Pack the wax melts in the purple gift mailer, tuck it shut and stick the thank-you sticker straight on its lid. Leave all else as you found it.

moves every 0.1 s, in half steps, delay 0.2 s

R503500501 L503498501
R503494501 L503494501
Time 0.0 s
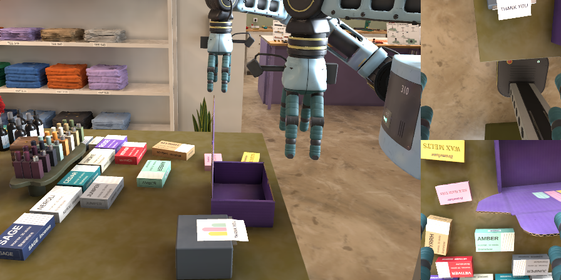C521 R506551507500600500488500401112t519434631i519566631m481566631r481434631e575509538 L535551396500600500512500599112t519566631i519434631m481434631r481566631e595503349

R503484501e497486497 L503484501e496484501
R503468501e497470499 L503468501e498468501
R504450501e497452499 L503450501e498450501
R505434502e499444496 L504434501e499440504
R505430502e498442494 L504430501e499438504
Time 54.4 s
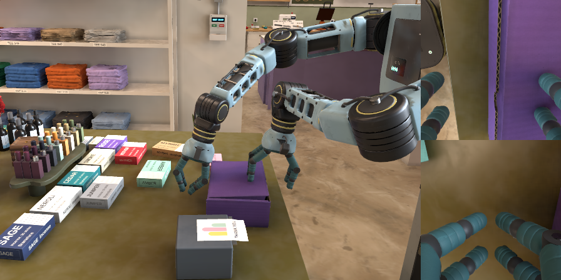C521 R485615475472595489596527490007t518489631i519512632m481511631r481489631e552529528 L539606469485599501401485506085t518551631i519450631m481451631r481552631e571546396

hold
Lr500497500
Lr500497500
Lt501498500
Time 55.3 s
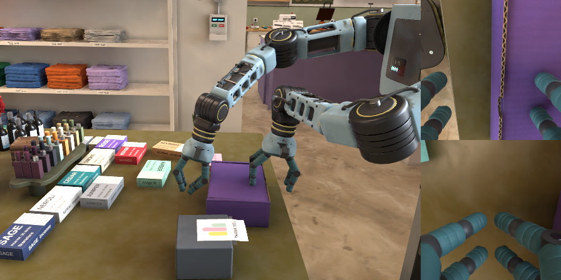C521 R485615475472595489596527490006t518489631i519511631m481511631r481489631e552529527 L540607469486599501401486506075t519545631i519455631m481455631r481545631e571547396

R505422540500500500500 L504460431500496544500t500486498i500522496m500522496r500478496
R516416547501500497500 L495474405500496551500t500497499i500505499m500504499r500495499
R524420551505500490500 L488486384501496552500t500486497i500518496m500518496r500482496
R534430556507500483500e507454546 L484492372501496552500t500503500i500493501m500494501r500507501
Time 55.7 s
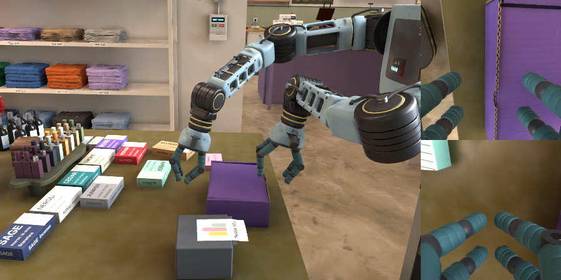C521 R483606480472595489596527490006t518489631i519511631m481511631r481489631e552523534 L540599462469595501405469505041t519530631i519473630m481473630r481527630e572543385

R546448560509498476500 L482496369500496551500t500504501
R557464567510498473500 L482496369501494552500i500490502
R566476570512498473500 L482498369499494553500r500505501
R570482573512498473500 L481498371499494553500
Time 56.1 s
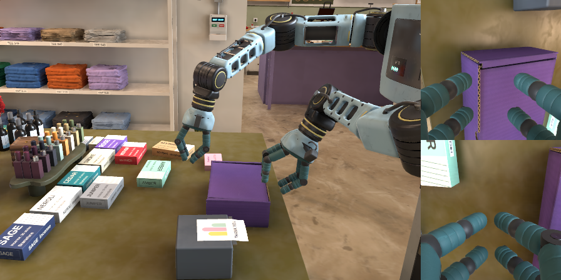C521 R487596487477597491597522491006t518489631i519511631m481511631r481489631e554518541 L537597446447585501415447503041t519530630i519473630m481473630r481527630e578542370

R572484575512498473500 L479504378499496553500
R571486571510498473500 L477510390499496553500
R554490553507498478500 L472526412499496553500
L468540437499496553500
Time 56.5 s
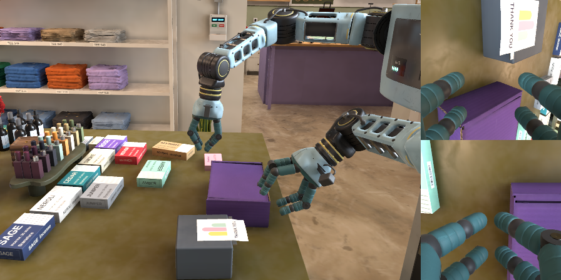C521 R497593498491599496599509493006t518489631i519511631m481511631r481489631e556514549 L533597426426567499433426500048t519532631i519468631m481468631r481532631e591540355

L464556464499496547500
L462564481500498538500
L473550495500498525500e484536529
L485530499501500515500
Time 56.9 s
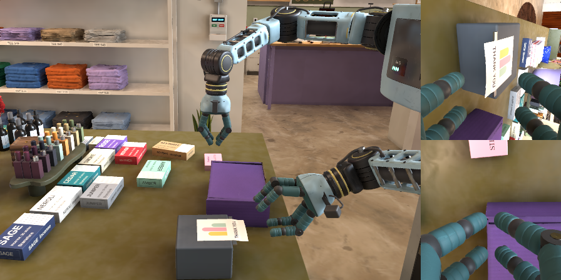C521 R503592504499600499600501494006t518489631i519511631m481511631r481489631e559514554 L528601414410544497456410499048t519532631i519468631m481468631r481532631e599543351

hold
hold
hold
L501500502
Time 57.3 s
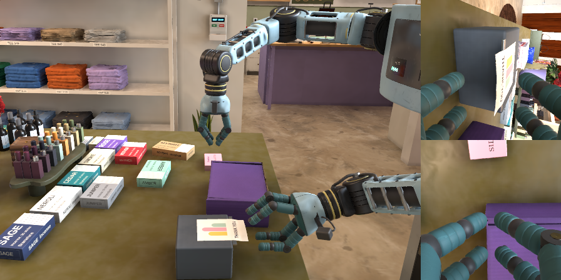C521 R503592505500600500600500494006t518489631i519511631m481511631r481489631e559514554 L524607413406534496466406499048t519532631i519468631m481468631r481532631e597547354

R503500501
hold
L496500499t500495500i500505500m500505500r500495500
L487502498
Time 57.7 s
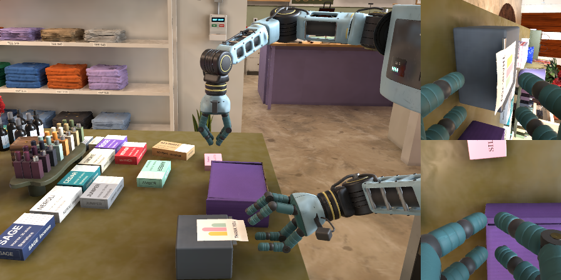C521 R504592505500600500600500494006t518489631i519511631m481511631r481489631e559514554 L524607413406534497466406499048t519532631i519468631m481468631r481532631e597548354

L478502497t500495500i500505500r500495500
L474502498t500495500i500505500m500505500r500495500
L476500498t500495500i500505500m500505500r500495500
L478498499t500495500i500505500m500505500r500495500
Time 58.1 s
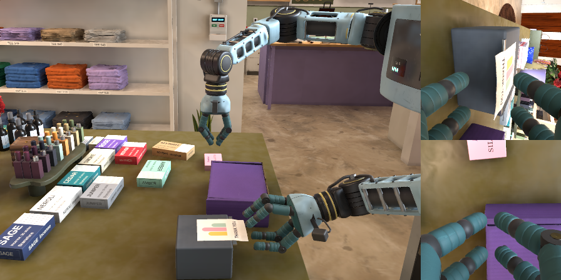C521 R504592505500600500600500494006t518489631i519511631m481511631r481489631e559514554 L522608413406534497466406499038t519527631i519473631m481473631r481527631e597548354

L481498500500502500500t500495500i500505500m500505500r500495500
L485498499t500495500i500505500m500505500r500495500
L487498500t500495500i500505500m500504500r500495500
L492498501t500495500i500505500m500504500r500495500
